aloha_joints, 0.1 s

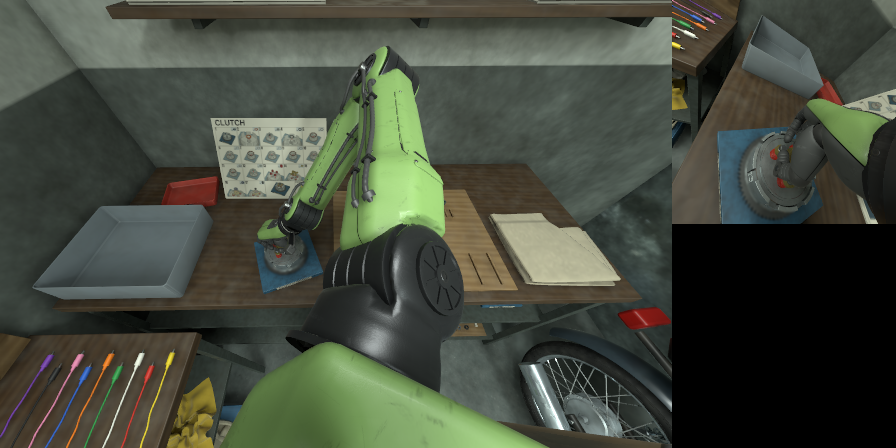R joints -52 109 130 -37 106, 381 -316 95, 0 0 -100, 100 8 0, 5, tips 17 32 106, 18 62 108, 7 43 74, -10 40 66. Torso joints 772. Base. Head -66 52. Camera 80 -69 670, 25 -56 -79, -91 -41 0
[-0.913, 1.904, 2.268, -0.641, 1.842, 0.06, 0.017, 0.032, 0.106, 0.018, 0.062, 0.108, 0.007, 0.043, 0.074, -0.010, 0.040, 0.066, 0.772, 0.000, 0.000, 0.000, -1.153, 0.909]

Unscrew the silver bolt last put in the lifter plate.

[-0.915, 1.909, 2.273, -0.660, 1.851, 0.06, 0.017, 0.032, 0.106, 0.018, 0.062, 0.108, 0.007, 0.043, 0.074, -0.010, 0.040, 0.065, 0.772, 0.000, 0.000, 0.000, -1.152, 0.909]
